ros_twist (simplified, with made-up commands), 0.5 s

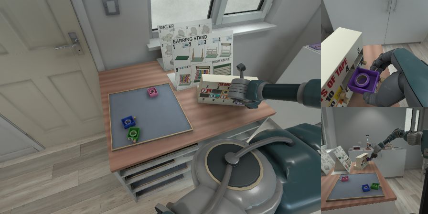R 111 -705 925, 30 -45 -84, -83 -56 0, 43, tips 14 17 124, 24 75 125, 6 75 126, -10 43 56, -22 42 51. Base. Head -50 48. Camera 100 -67 1421, 43 -51 -74, -77 -64 0

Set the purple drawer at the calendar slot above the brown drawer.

twist: {linear: {x: 0.000, y: -0.002, z: 0.004}, angular: {x: -0.23, y: -0.11, z: -0.02}}
gripper: {position: 0.028}
thumb: {thumb_x: 0.000, thumb_y: 0.000, thumb_z: 0.000}
index: {index_x: 0.000, index_y: 0.000, index_z: 0.000}
middle: {middle_x: 0.000, middle_y: 0.000, middle_z: 0.000}
ring: {ring_x: 0.000, ring_y: 0.000, ring_z: 0.000}
little: {little_x: 0.000, little_y: 0.000, little_z: 0.000}
cmd_vel: {linear: {x: 0.000, y: 0.000}, angular: {z: 0.000}}
head: {pan: 0.00, tilt: 0.00}
